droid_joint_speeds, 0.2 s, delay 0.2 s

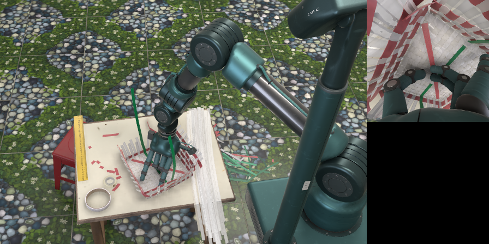R joints -43 59 103 -7 19 -98, 401 407 6, -9 7 -99, -80 59 11, 8, tips 0 -14 128, 35 102 129, 12 12 130, -12 12 130, -35 102 129. Camera -636 563 1339, 67 -14 -73, -18 -98 2

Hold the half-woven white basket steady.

[0.00, 0.00, 0.00, 0.00, 0.00, 0.00, 1.00, 0.000, 0.006, 0.000, 0.000, 0.000, 0.000, 0.000, -0.014, 0.000, 0.000, -0.014, 0.000, 0.000, 0.000, 0.000]
